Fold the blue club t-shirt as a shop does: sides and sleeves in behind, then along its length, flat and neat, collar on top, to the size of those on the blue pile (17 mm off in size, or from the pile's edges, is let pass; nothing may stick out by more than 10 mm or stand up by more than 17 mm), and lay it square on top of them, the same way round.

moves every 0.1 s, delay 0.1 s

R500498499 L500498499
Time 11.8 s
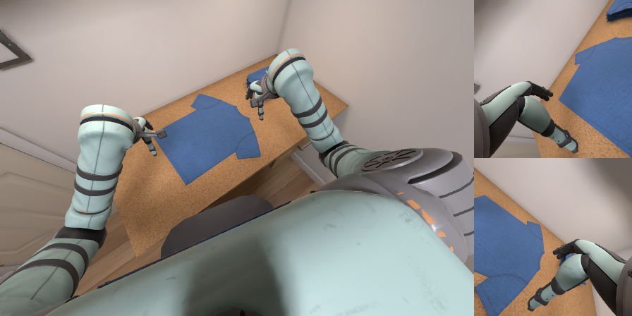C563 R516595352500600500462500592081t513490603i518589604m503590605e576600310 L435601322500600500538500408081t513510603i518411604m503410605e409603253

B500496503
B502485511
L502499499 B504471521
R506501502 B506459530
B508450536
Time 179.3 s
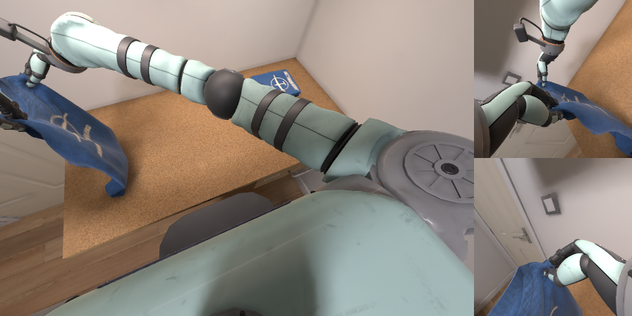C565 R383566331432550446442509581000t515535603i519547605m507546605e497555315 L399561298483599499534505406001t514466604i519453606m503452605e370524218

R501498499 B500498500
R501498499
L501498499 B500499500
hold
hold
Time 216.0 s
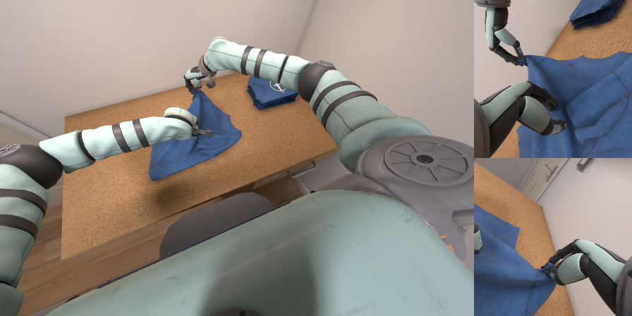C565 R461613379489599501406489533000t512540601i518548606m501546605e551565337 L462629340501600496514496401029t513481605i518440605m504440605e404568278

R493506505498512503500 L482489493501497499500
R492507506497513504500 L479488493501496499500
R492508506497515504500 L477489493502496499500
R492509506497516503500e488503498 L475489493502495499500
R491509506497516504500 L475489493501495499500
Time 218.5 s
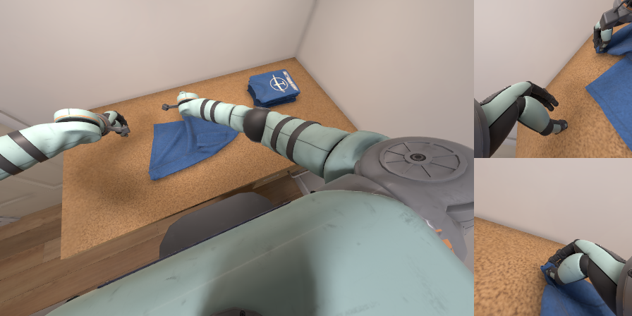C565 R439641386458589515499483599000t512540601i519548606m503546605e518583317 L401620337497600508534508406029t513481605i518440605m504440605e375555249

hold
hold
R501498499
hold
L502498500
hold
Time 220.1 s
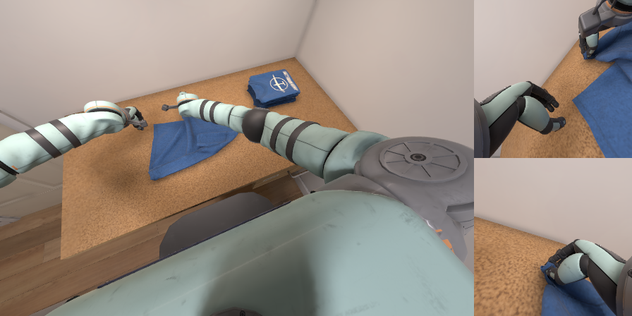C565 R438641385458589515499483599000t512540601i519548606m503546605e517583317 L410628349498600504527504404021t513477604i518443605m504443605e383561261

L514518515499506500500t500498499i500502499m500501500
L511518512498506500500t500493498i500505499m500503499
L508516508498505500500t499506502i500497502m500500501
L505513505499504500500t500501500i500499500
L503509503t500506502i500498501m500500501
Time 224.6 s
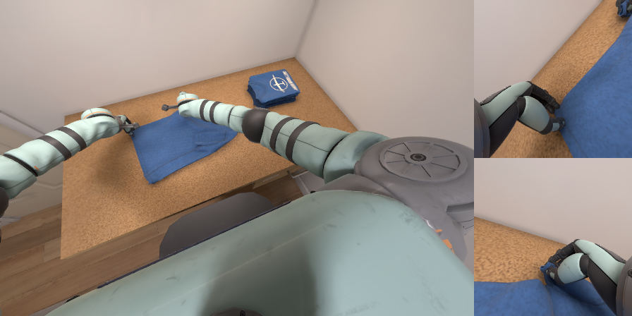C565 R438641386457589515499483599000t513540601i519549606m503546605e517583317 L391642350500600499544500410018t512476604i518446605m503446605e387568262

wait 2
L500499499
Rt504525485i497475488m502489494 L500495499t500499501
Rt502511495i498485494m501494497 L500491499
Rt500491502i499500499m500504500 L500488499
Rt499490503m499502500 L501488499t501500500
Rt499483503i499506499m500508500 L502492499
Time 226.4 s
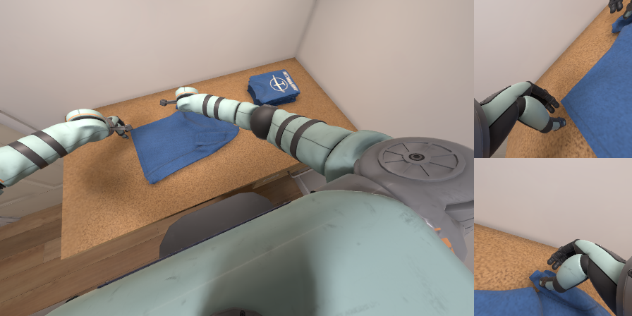C565 R440634385459590515498483599026t512520605i518559605m503559605e523584320 L393632340500600500546500411020t512477605i518444605m503444606e380563254

R515483497499497496500 L507488479500499500500t500502500i500499500
R517480496498496496500 L507489479
R519477495498496495500i500501500 L508490479500499499500i500499500m500499500
R521476495498496494500 L508491479i500499500
R523476494497495494500t500499500m500501500 L509492479500499500500t501501500i500499500e495492491
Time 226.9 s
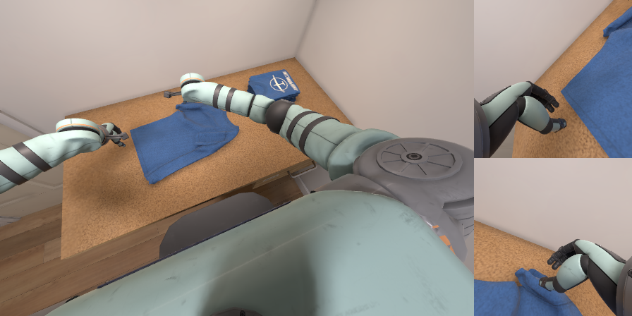C565 R449623383466594510490486599027t512520605i518559605m503559605e534583325 L396627329500600500547500412024t512479605i518443605m503443606e375560245

R525478492497495494500 L510493479
R526480491497496493500 L511494479i500499500
R527483488498497494500 L512496479500499500500
R528485486498499496500 L513497479t500501500m500499500
R528489485498500497500e524499502 L513497480
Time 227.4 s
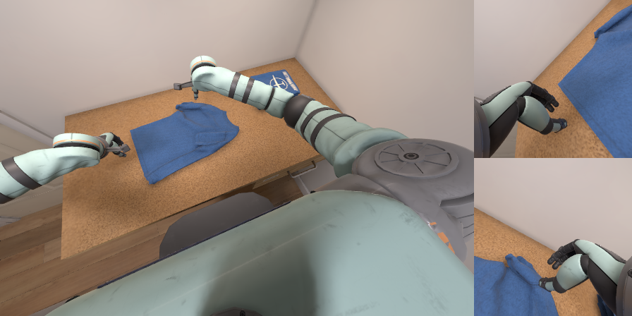C565 R463613378476597504482492598028t512519605i518560605m503560605e547582329 L402625317500600501549501413025t513480605i518442605m503442606e372557239

R529492484498500497500 L513498481499499500500i500499500
R529494483497501497500 L513500481
R528495483497501497500 L513500482500499500500
R526497483498500497500 L512500483
R525498483498500497500 L511500485
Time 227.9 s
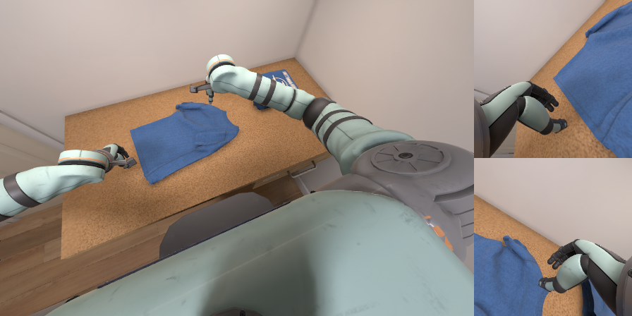C565 R478610369481598500482496598028t512519605i518560605m503560605e561583328 L408625307500600501550501413027t513480605i518441605m503441606e371558235

R522499485 L510500488
R519500488498501498500 L509500489t500501500m500499500
R515499490 L507500491500499500500
R511499492499500498500 L505500493
R507499494 L503499496
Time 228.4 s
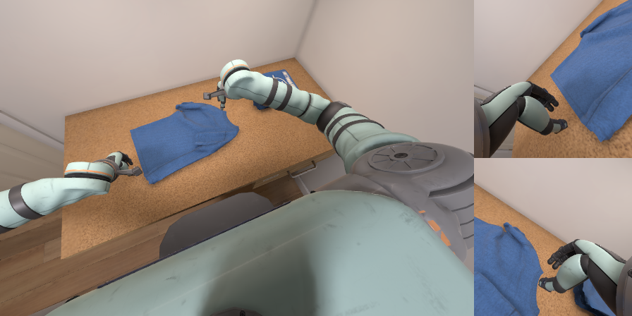C565 R489610362485599498482499598028t512519605i518560605m503560605e571584325 L413625301500600501551501414028t513481605i518441605m503440606e371560233

R505499496 L502499497
R503499498
hold
hold
R499499498
R496500497 L502499500
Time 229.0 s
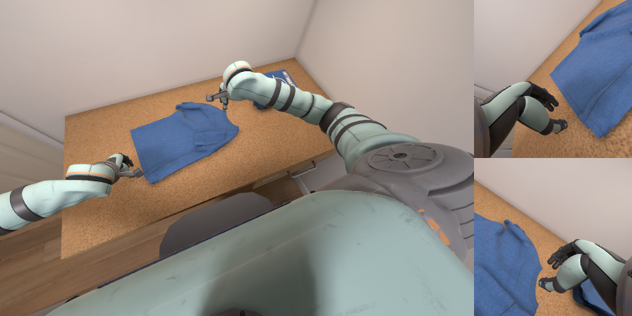C565 R490610361486599498482500598028t512519605i518560605m503560605e573584325 L413626300500600500551500414028t513481605i518441605m503440606e371561233

R492502496500501499500 L503500500
R489505495500501498500 L503501500
R485507493501501498500 L503503500
R482508491501501498500 L504504500e502502506
R481510490501501497500 L504503500
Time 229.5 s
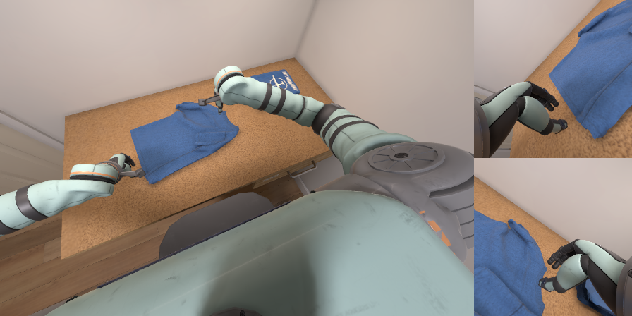C565 R485613359488599498483500599028t512519605i518560605m503560605e567586325 L414627301500600500551500414028t513481605i518441605m503440606e372562234

R480512490501501497500 L505503500
R480512490500502497500 L505504500500499500500
R481513490500502497500e477504498 L505504500
R482515490501501498500 L505504501
R484515491501501498500 L505504501
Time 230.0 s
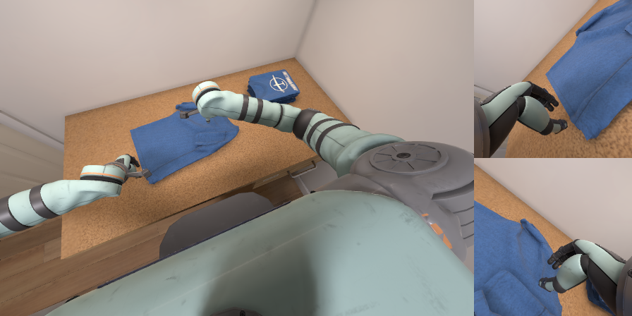C565 R474620354495600499486500599028t512519605i518560605m503560605e554589324 L417630301500600500551500414028t513481605i518441605m503440606e373564236

R485516491500501498500 L505503500
R486515492500500498500 L505503500
R489513494501500498500 L504503500
R492510495 L503502500
R495507496500501499500 L503500500
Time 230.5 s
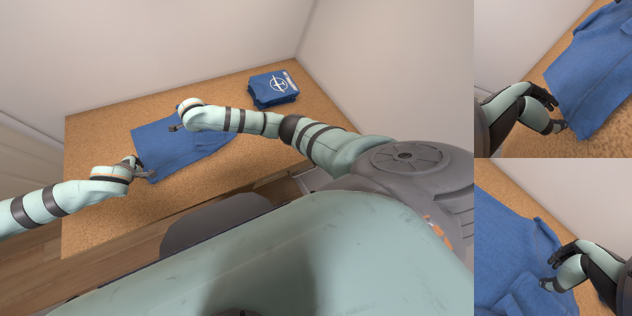C565 R466630350499600500487500599028t512519605i518560605m503560605e544592321 L419632302500600500551501414028t513481605i518441605m503440606e374567238

R498503498 L503499500
R499500499
hold
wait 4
R502499500
hold
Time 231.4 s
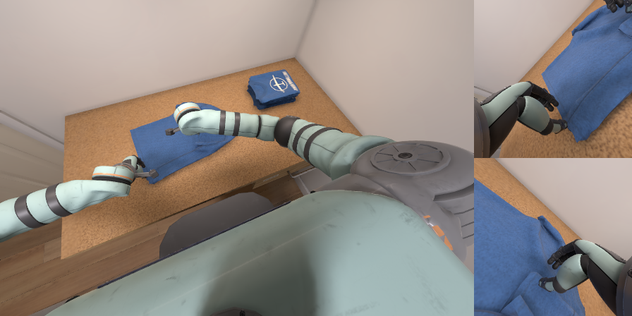C565 R464632349500600500488500599028t512519605i518560605m503560605e542593320 L419633302500600500551500414028t513481605i518441605m503440606e375568238

hold
hold
R501500499 L501500499
R501502499 L501502499
R501505498 L501505500
R501508498 L502508500
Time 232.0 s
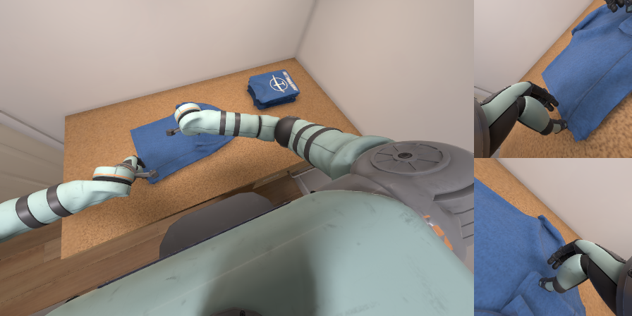C565 R464633349500600500488500599028t512519605i518560605m503560605e542593320 L419634302500600500551500414028t513481605i518441605m503440606e375568238

R501510498 L502509499
R502510498 L502509499
R501509498e501499501 L502509500
R501509498 L501509499
R501506499 L501506499
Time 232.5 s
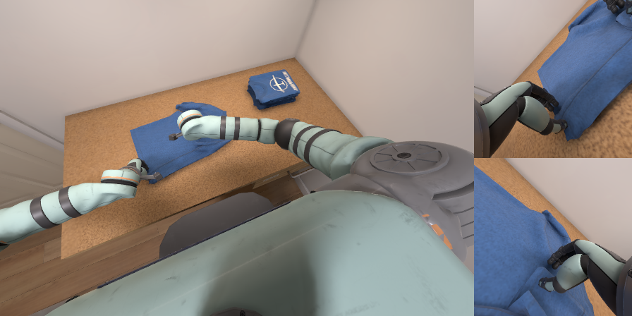C565 R464639348500600500488500599028t512519605i518560605m503560605e542594319 L420639302500600500551500414028t513481605i518441605m503440606e376572238

R501503499t500502500i500498500m500497500 L501503500t500498500i500501500m500501500
R501501500t501509498i500496499m500497499 Lt500492499i500505499m500503499
R501499501t502519495i500490498m500494498 L500499501t501485496i500510498m501506498
R501498502t503529488i499482494m501491496 L500499502t503474490i499517494m501510496
R500499502t504532483i499479491m501488495 L500498502t504468483i499521491m501513495
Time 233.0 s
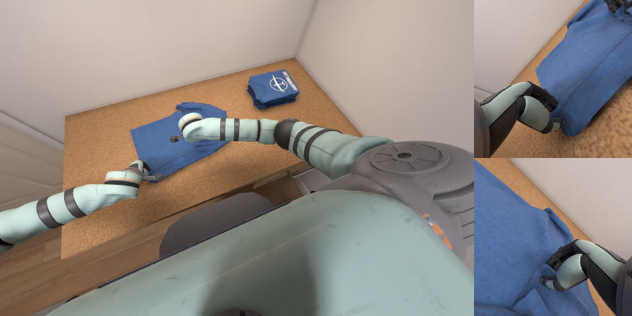C565 R464641348500600500488500599016t513528603i518555604m503556604e542594319 L420642303500600500551500414017t513474604i518446605m503443605e377573238

R500499502t503522487i499484492m500490496 L500498502t503475486i499517492m500511496
R501498502i499483492m500493498 L499498502i500518492
R501498502t504520488i501482492 L499498502t503475486i498519491m500508497
R501498502t504520488i499481492m501493498 Lt503474485i498520491m500509497
R501498502t504520488m500492498 L500499501i501521490m500509497
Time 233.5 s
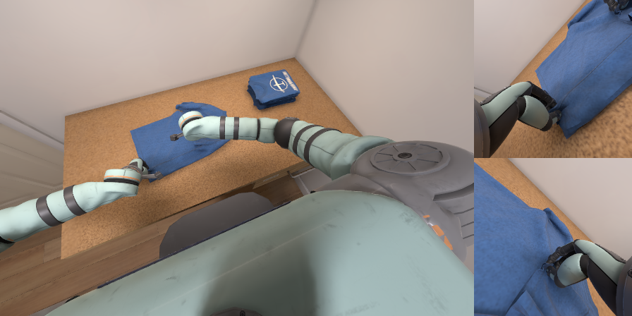C565 R464641350500600500488500599000t513542598i521547603m504548602e542593319 L419642304500600501551500414000t514464601i516450603m504451603e377573239

R501499502i498481491 L499499502t504474484i500523489m500510496
R500499501t504521487i497481490m501491496 Lt504473484m501510496
R500499501t505522487i497480490m501490496 L500498501
Rt505522486 Lt504472483i500523488m501510495
Rt505522486i498479490 Li500524488m501511495
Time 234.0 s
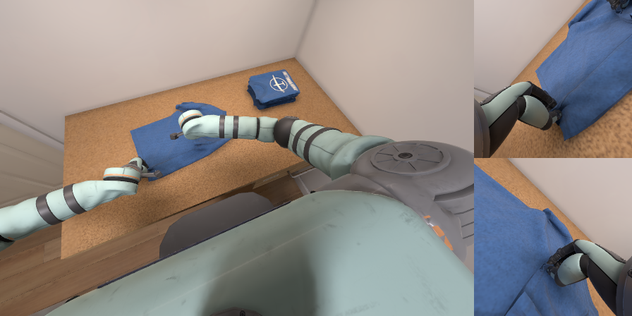C565 R464641351500600500488500599000t513542599i519548604m503547603e541593320 L418642305500600501551501414000t514464601i517450604m503453604e377573239

Rt505523485i498478489
Rm502490495
Ri498478488m502489495 Lt504471482i499524488
R501498500 Li499524488
R502496500t505524484
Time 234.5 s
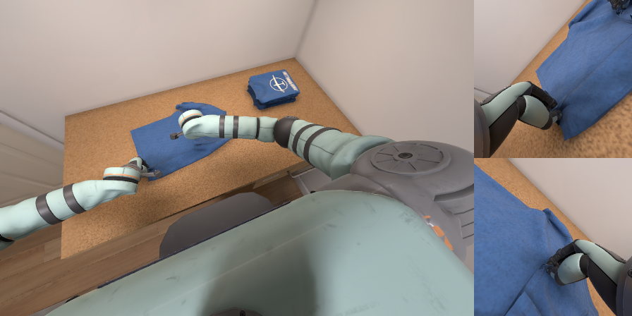C565 R464641351500600500488500599000t513542600i519547604m504547604e541593320 L418642305500600501551501414000t515464602i517451605m505453604e377573239

R502495499 L501497499t503470481m499512494
R503492499500501500500 L502494499t503469481i498524487
R504489500500502500500 L502492499
R504488501500503500500 L501492499i498525487
R504488500500503500500 L501492499
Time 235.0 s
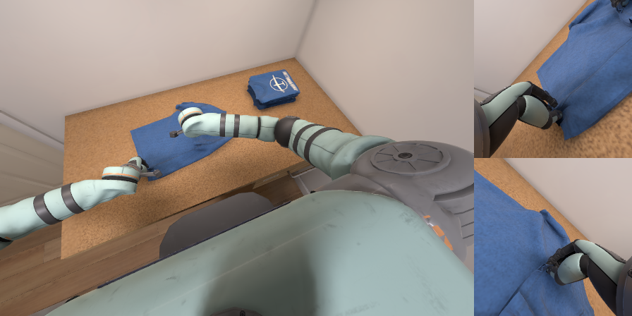C565 R464639351500600500489500599000t513542600i519547604m505547604e542593320 L419640305500600500551500414000t514465602i518451605m502454604e377572239

R504488500500502500500 L501491498e498493503
R504489500501502500500 L501492498t504468480
R503491500500502500500 L501494499
R502493500 L501495499
Li498526486m503512494
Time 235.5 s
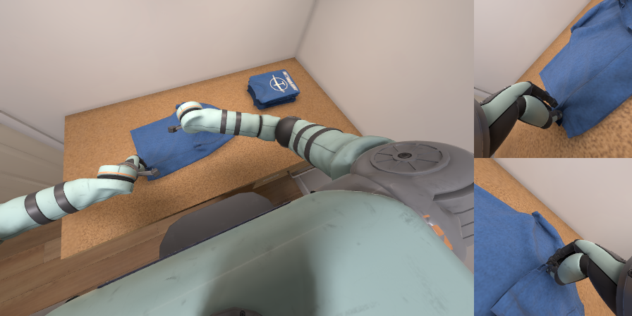C565 R466633352500600500494500600000t513542600i519547604m505547604e542593320 L419637304500600501551501414000t514464603i518451605m501454604e376569239

R501498499
hold
hold
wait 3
R502498499501501500500
R502497499e500498502 L501498499
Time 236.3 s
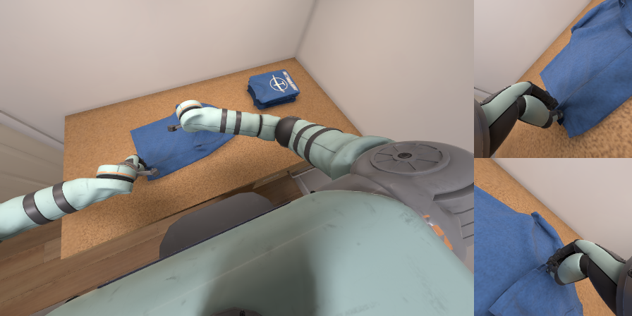C565 R466632352500600500494500600000t513542600i519547604m505547604e542593320 L419636304500600500551500414000t516465603i519452605m508453605e376569239

R503496498500501500500e501498502
R505495497500502500500 L501497498
R506494496500503500500
R507493496500504500500
R508491495500505500500 L501498499
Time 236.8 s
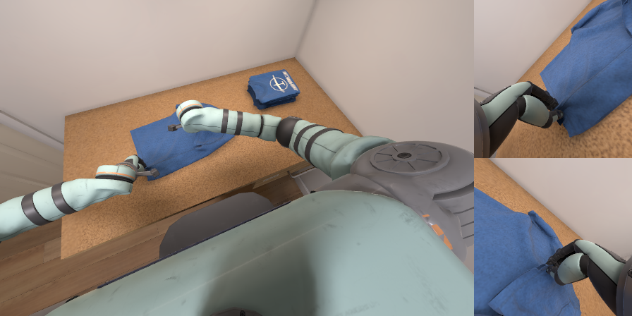C565 R468631351500600500498500600000t513542600i519547604m505547604e543594319 L419636304500600501551500414000t516465603i519452605m508453605e375569239

R510490494500505500500 L501497498
R511489495500506500500
R512487495500506500500
R512486495500506500500 L501498499
R511486497500507500500 L502497498
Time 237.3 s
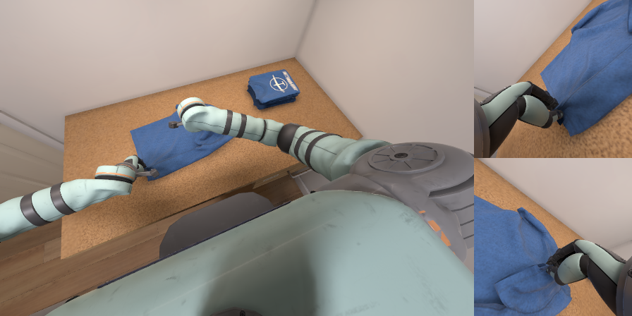C565 R473626348500600500508500600000t513542600i519547604m505547604e544597316 L419635303500600501551500414000t516465603i519452605m508453605e375569239

R511486498500507500500e497505493
R511485498500506499500
R510484499500507499500 L500498499
R510485501501509500500 L500497500
R508484502501510500500
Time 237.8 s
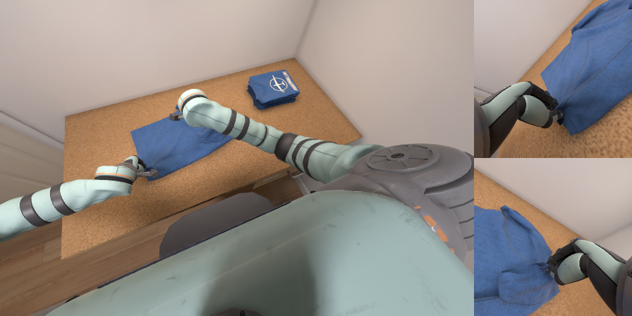C565 R479618348500600499521501598000t514542600i519547604m505547604e542602310 L419635303500600500551500414000t516465603i519452605m508453605e375569238

R507485504500510499500e474510476 L500498500
R505488508500509499500e475505481 L500498501
R503492512501507499500e483498494 L500497501
R499497514501506500500 L500497501
R496502515501504500500
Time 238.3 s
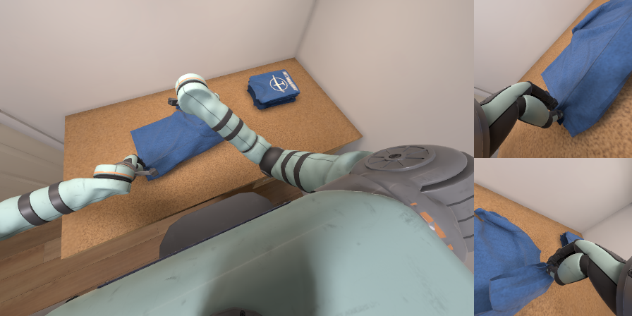C565 R482612352500600500537500593000t513542600i519547605m505547604e531605301 L418634304500600501551500414000t516465603i519452605m508453605e375568239

R495505514501503500500 L500497500
R494506513500503500500 L500497501
R494507511500502500500 L500499502
R494508511500502500500e505488518 L499500502
R494509511500502501500e504487518 L499500502
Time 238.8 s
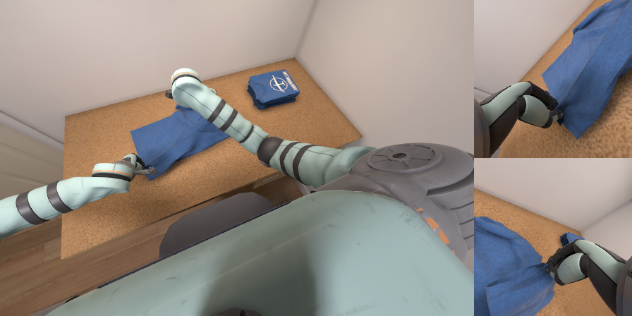C565 R478615359501600500543500590000t514542600i519547605m505547604e530600307 L418634305500600500551500414000t516465603i519452605m508453605e375568239

R494509510500502501500e502488514 L499500503
R495509509 L499500503
R495510509501501501500 L499500503
R495511509 L499500503
R496512508 L499500503
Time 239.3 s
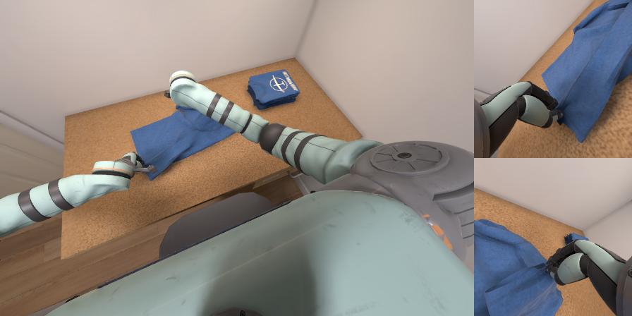C565 R474622365500600500546500589000t513542600i519547605m505547604e531594315 L417635306500600500551500414000t516465603i519452605m508453605e375568239

R497513507500500500500 L499500503
R497513506 L499501502
R498513505 L499502502
R498513505500501501500 L499502502
R499512504 L500502502
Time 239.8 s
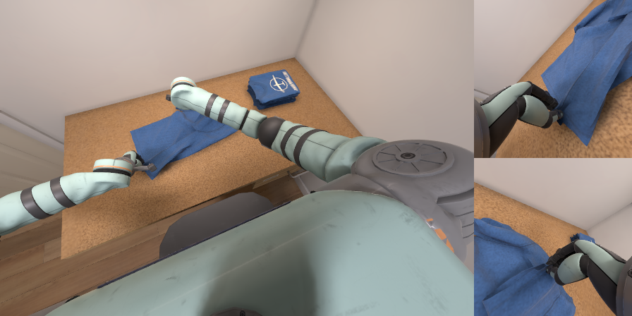C565 R472630370500600500546500589000t513542600i519547605m505547604e529591317 L415636308500600501551500414000t516465603i519452605m508453605e376568240

R499511503 L500503503
R499510502 L499503503
R500508502 L499502502
R501506501 L499502502
R501504500 L499503502
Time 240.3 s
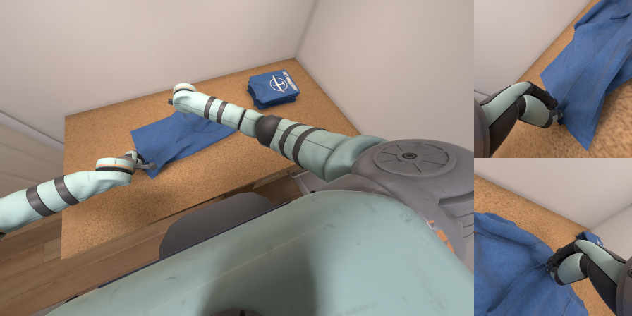C565 R471637372500600500547500588000t513542600i519547605m505547604e527590318 L414639310500600500551500414000t516465603i519452605m508453605e376569241

R501502500 L499503503
R501500500 L500502503
hold
R501499499 L501499500
hold
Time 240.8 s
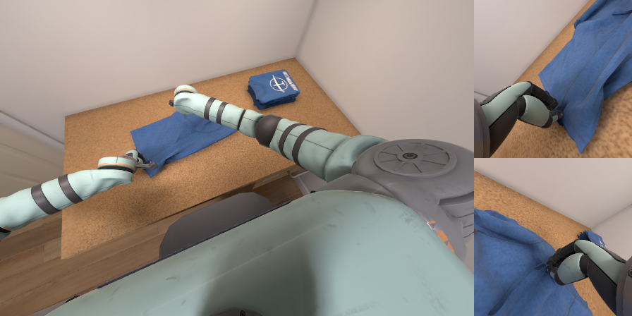C565 R470639372500600500547500588000t513542600i519547605m505547604e527589318 L414641311500600501551500414000t516465603i519452605m508453605e377570241

hold
L501498498
R502499499 L502497497
L503496496
R502499499 L504496495
L504495493
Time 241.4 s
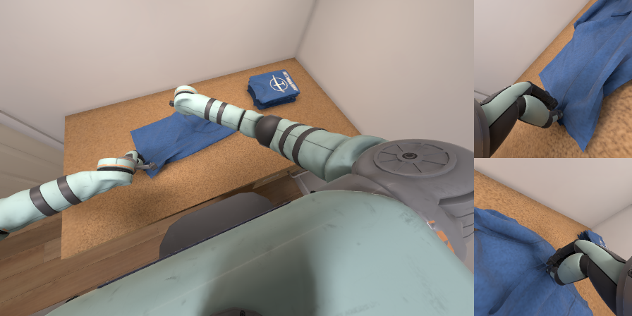C565 R471639372500600500547500588000t513542600i519547605m505547604e527590317 L414640310500600501551501414000t516465603i519452605m508453605e377570241

R502499498 L505495492
L505497491
L505499491
R502499499 L505501491
Ri497477488 L506502491
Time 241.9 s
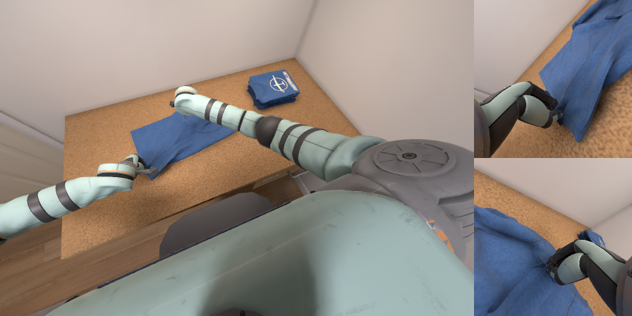C565 R471639372500600500547500588000t513542600i519547605m505547604e528590317 L416639306500600501551501414000t516465603i519452605m508453605e376571239

L505502493e501501501
R501499498 L504502494
Rt505525483m499489494 L503501496
R502499499 L502501497
R502499499 Lt501476487i498520491m496510495
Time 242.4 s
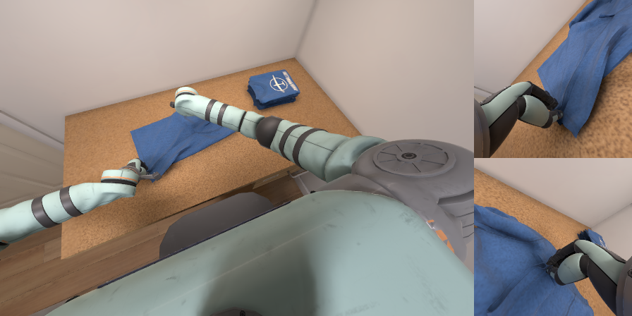C565 R471639371500600500547500588000t513542600i518547605m504546604e528590317 L418641303500600501551501414000t516465603i519452605m508453605e376572238

Rm501489494 Lt498492497i499508497m496503498
Lt497505502i499500500m498498500
Lt498506502i500499500m500497500
Lt498506501m500497500
Lt498505500i500499500
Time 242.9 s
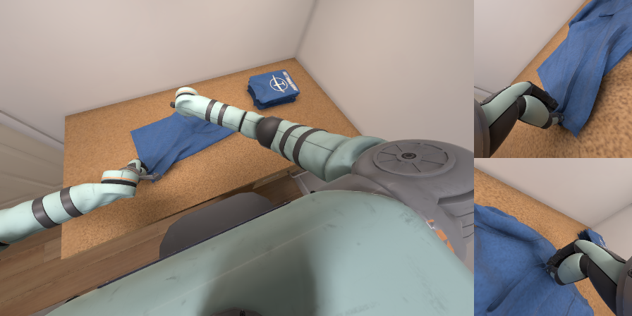C565 R471640371500600500547500588000t513542600i518547605m503546604e528591317 L418641303500600500551500414006t513470605i517451606m504451605e376572238

Lt499502500m499500500
Lt500502500i500498500m500498500
Lt500503500i500496500m500496500
hold
Lm500498500
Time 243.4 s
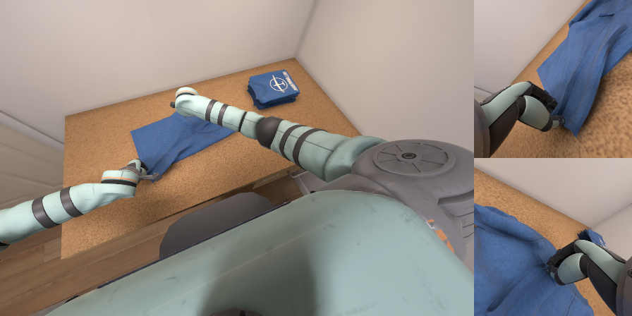C565 R471640371500600500547500588000t513542600i518547605m504546604e528591317 L418641303500600501551500414014t512474605i517448606m503447605e376572238

Lt500502500i500498500m500498500
L501497499t501504500i500496500m500496500
hold
hold
L502499500
Lt500501500
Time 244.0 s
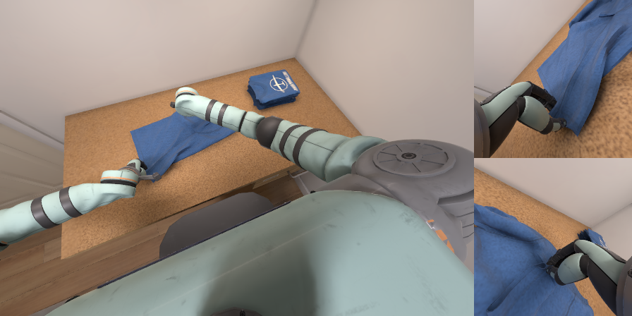C565 R471640371500600500547500588000t513542600i518547605m504546604e528591317 L418641303500600501551500414024t513479605i517443606m503442605e376572237

L501498499i500499500
L500494499
L499490498m500499500
L499489498
L499489499t500501500
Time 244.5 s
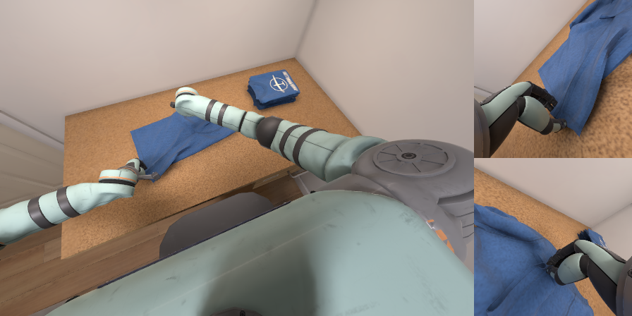C565 R471640371500600500547500588000t513542600i518547605m504546604e528591317 L418639302500600501551500414025t513479605i518442606m503442605e376571237

L499489499
L499490498
hold
L501497499
L501498500
